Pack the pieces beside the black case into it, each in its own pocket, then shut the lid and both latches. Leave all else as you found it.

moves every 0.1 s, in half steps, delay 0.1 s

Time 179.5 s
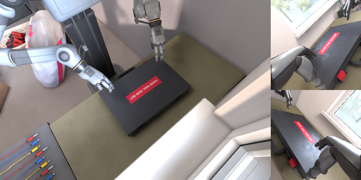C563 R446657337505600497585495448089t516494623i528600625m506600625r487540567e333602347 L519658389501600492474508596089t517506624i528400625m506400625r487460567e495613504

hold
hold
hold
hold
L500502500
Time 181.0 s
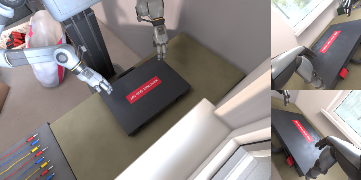C563 R446657337504600498585496447089t516494623i528600625m506600625r487540567e333602347 L520658390501600494474506596090t517507623i528400625m506400625r487460567e495613504

hold
hold
hold
hold
hold
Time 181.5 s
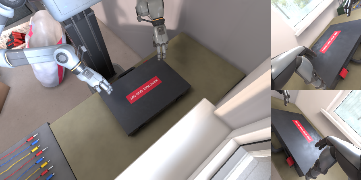C563 R446657337504600498585496447089t516494623i528600625m506600625r487540567e333602347 L520658390501600494474506596090t517507623i528400625m506400625r487460567e495613504

done
